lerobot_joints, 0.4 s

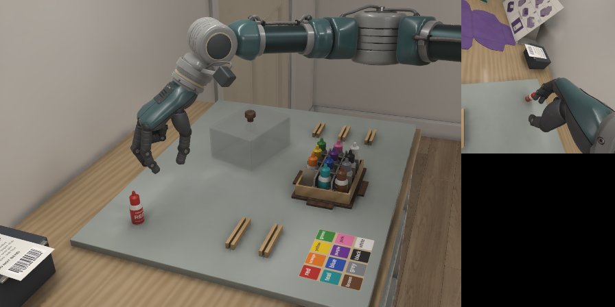R joints 81 27 -76 74 81 -60 -1, 672 -11 132, 0 0 -100, 69 72 0, 33, tips 15 23 125, 24 71 126, 6 71 125, -10 40 66, -21 40 60. Torso joints 633. Base. Camera 222 691 596, 37 -79 -48, -92 -40 -5
{"j1.pos": 81.3, "j2.pos": 27.4, "j3.pos": -75.9, "j4.pos": 73.7, "j5.pos": 80.7, "j6.pos": -60.5, "j7.pos": -1.5, "grip.pos": 34, "thumb_x.pos": 14.8, "thumb_y.pos": 23.1, "thumb_z.pos": 124.6, "index_x.pos": 23.9, "index_y.pos": 70.6, "index_z.pos": 125.8, "middle_x.pos": 5.9, "middle_y.pos": 70.9, "middle_z.pos": 125.1, "ring_x.pos": -9.6, "ring_y.pos": 40.1, "ring_z.pos": 66.3, "little_x.pos": -21.0, "little_y.pos": 39.5, "little_z.pos": 59.7, "t1.pos": 633.0, "forward.pos": 0.0, "left.pos": 0.0, "turn_left.pos": 0.0}

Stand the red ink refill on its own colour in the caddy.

{"j1.pos": 80.2, "j2.pos": 15.2, "j3.pos": -74.9, "j4.pos": 54.4, "j5.pos": 81.4, "j6.pos": -57.5, "j7.pos": -10.0, "grip.pos": 34, "thumb_x.pos": 15.0, "thumb_y.pos": 23.1, "thumb_z.pos": 124.6, "index_x.pos": 23.9, "index_y.pos": 70.6, "index_z.pos": 125.7, "middle_x.pos": 5.9, "middle_y.pos": 70.3, "middle_z.pos": 125.2, "ring_x.pos": -9.6, "ring_y.pos": 40.1, "ring_z.pos": 66.4, "little_x.pos": -21.6, "little_y.pos": 39.6, "little_z.pos": 58.9, "t1.pos": 633.0, "forward.pos": 0.0, "left.pos": -0.1, "turn_left.pos": 0.0}
